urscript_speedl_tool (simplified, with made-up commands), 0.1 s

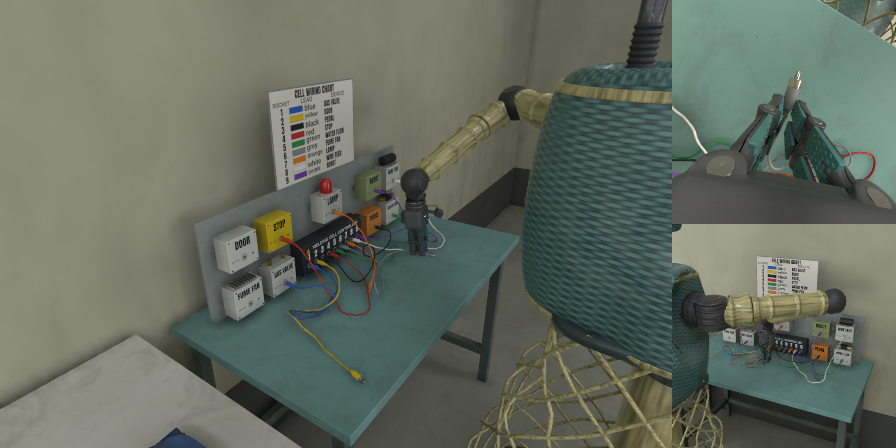R 253 655 1280, 9 99 -5, -50 0 -87, 14. Base. Camera 775, -1 40 92, 100 3 0

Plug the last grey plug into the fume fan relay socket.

speedl(in_tool([-0.040, 0.193, -0.095, -0.11, 0.01, 1.23]), a=5)
rq_move(254)
set_base([0.000, 0.000, 0.00])
